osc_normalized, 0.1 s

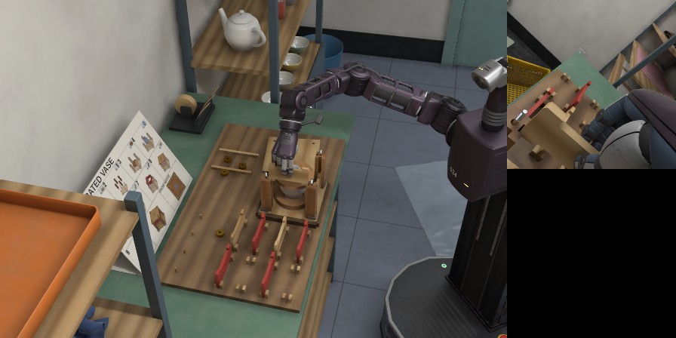R 603 -171 206, 7 6 -100, 60 79 8, 3, tips 12 31 105, 20 47 105, 5 48 106, -8 36 47, -18 35 42. Base. Camera 1174 1102 1468, -25 -70 -67, -93 37 -4

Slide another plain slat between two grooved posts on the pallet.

[-0.004, 0.008, -0.002, -0.011, 0.005, 0.000, 1.00, 0.000, 0.000, 0.000, 0.000, 0.000, 0.000, 0.000, 0.000, 0.000, 0.000, 0.000, 0.000, 0.000, 0.000, 0.000, 0.000, 0.000, 0.000]
